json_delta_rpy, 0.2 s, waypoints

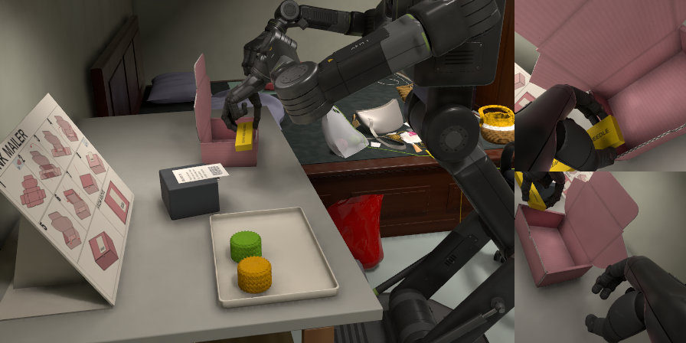R 425 -385 972, 13 12 -98, 75 64 18, 29, tips 15 25 124, 24 69 125, 7 68 125, -10 40 66, -21 39 59. L 450 -75 911, -6 0 -100, -100 -5 6, 36, tips 15 -19 125, 24 -70 126, 7 -71 125, -10 -42 59, -22 -40 53. Base. Camera 354 1215 1333, 5 -92 -40, -100 -4 -3

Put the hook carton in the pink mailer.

{"right": {"position": {"x": -0.2, "y": 0.0, "z": -0.1}, "rotation": {"roll": 0.0, "pitch": -0.1, "yaw": 0.0}, "thumb": {"thumb_x": 0.2, "thumb_y": -0.3, "thumb_z": -0.8}, "index": {"index_x": -0.1, "index_y": -0.1, "index_z": 0.7}, "middle": {"middle_x": 0.0, "middle_y": -0.6, "middle_z": 0.1}, "ring": {"ring_x": 0.0, "ring_y": -0.1, "ring_z": 0.0}, "little": {"little_x": 0.6, "little_y": 0.1, "little_z": -0.5}}, "left": {"position": {"x": 13.3, "y": -56.0, "z": -1.2}, "rotation": {"roll": -0.3, "pitch": 0.7, "yaw": -1.5}, "grip": 0.22, "thumb": {"thumb_x": 0.9, "thumb_y": -6.9, "thumb_z": -0.7}, "index": {"index_x": -0.3, "index_y": 3.1, "index_z": -0.5}, "middle": {"middle_x": -0.1, "middle_y": 3.0, "middle_z": -0.9}, "ring": {"ring_x": 0.0, "ring_y": -0.1, "ring_z": -0.2}, "little": {"little_x": 0.2, "little_y": 0.0, "little_z": 0.0}}, "base": {"forward": 0.1, "left": 0.0, "turn_left": 0.0}}
